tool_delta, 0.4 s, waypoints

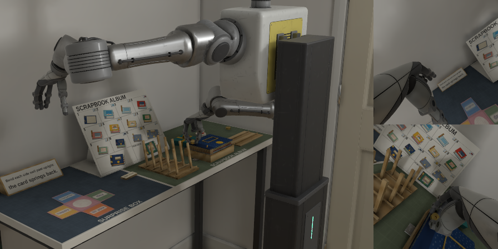R 30 693 2062, 0 100 -2, -84 1 54, 16, tips 16 35 133, 28 65 135, 6 69 134, -11 47 60. L -435 427 1605, 0 100 0, 79 0 -62, 104, tips 9 10 133, 25 -112 135, 6 -113 135, -11 -113 131. Base. Camera 766, 0 29 96, 100 0 0

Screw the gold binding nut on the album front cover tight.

R497503502498499611484t500519494i497491497m501488496r499499501 L500498501 B500500500
